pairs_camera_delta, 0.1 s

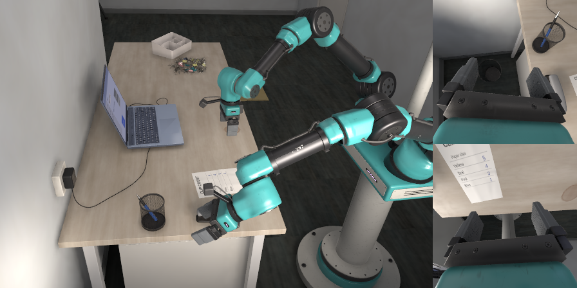R 46 -72 1443, -4 82 58, -22 -57 79, 94. L -39 219 1022, -81 45 37, 12 -49 86, 94. Camera 965, 4 -82 -57

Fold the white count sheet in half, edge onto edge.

R: position x=-8 y=+52 z=-8 rotation rx=-0.1 ry=-0.3 rz=+0.0 | L: position x=+23 y=+13 z=-32 rotation rx=-1.3 ry=+0.3 rz=-1.4
